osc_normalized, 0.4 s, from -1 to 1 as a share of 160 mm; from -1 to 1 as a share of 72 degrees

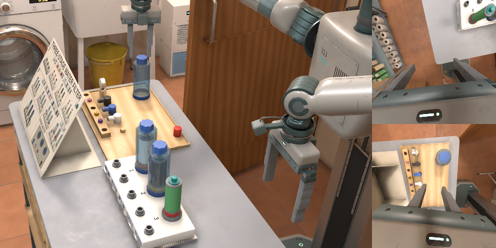R 561 -495 249, 1 1 -100, -99 14 -1, 50. L 467 352 307, 0 0 -100, 0 -100 0, 128. Base. Camera 1021 1113 1110, -31 -76 -57, -94 34 6

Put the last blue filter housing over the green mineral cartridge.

[-0.192, -0.493, -0.160, -0.001, 0.003, 0.380, 0.21, -0.001, -0.002, 0.001, 0.000, 0.000, 0.000, -1.00, 0.000, 0.000, 0.000]
